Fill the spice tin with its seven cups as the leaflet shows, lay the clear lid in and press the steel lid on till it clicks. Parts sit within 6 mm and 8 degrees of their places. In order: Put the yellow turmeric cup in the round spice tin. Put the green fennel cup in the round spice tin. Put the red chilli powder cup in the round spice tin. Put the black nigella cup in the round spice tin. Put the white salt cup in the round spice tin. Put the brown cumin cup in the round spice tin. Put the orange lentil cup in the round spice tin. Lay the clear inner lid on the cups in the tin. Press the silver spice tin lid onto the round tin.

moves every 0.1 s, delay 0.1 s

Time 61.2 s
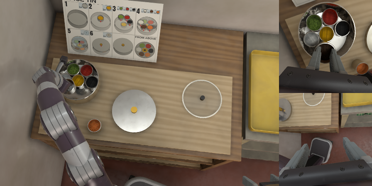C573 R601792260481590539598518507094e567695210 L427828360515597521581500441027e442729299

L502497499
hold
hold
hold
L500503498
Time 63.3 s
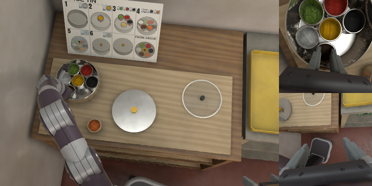C573 R601792260481590539598518507094e567695210 L425845358515597521581500441027e438739303

hold
L500500499500500499497
hold
L501499499500500500500
L501498499
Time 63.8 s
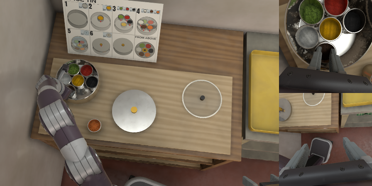C573 R601792260481590539598518507094e567695210 L425846358516596521581500441024e438740303

L501495499
L500490499
L500483499
L501475498
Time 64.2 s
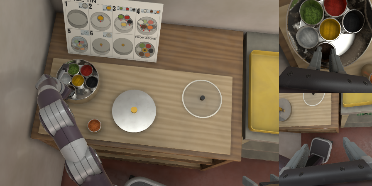C573 R601792260481590539598518507094e567695210 L425844358516597521581500441024e438738303

L504473491499498501483
L510478479497495502500
L515484467496492502500
L520490456494489503500
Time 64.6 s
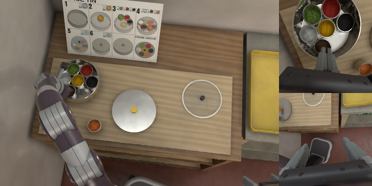C573 R601792260481590539598518507094e567695210 L427834354513597520583500444004e442729298

L522497451493488503500
L522503451493488503500
L520507457494489502500
L516509465495492501500
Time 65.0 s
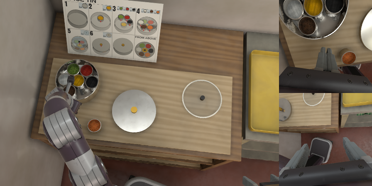C573 R601792260481590539598518507094e567695210 L435832335506599514591500459004e448718291

L511508475496494501500
L507506484497496501500
L504503491
L502501496
